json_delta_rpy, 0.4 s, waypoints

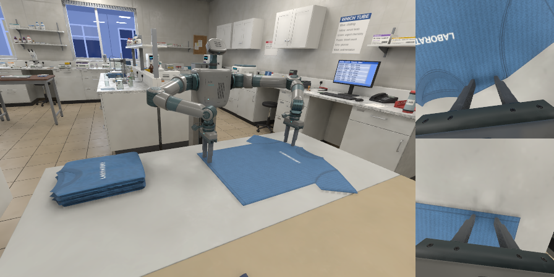R 656 -308 20, 0 0 -100, -100 0 0, 56. L 653 313 21, 0 -1 -100, -100 -1 0, 56. Base. Camera 1559 -745 555, -83 40 -38, 42 91 4

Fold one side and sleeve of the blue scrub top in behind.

{"right": {"position": {"x": -0.1, "y": 0.3, "z": -5.0}}, "left": {"position": {"x": -0.1, "y": -0.2, "z": -5.7}}, "base": {"forward": -0.1, "left": 0.0, "turn_left": 0.0}}
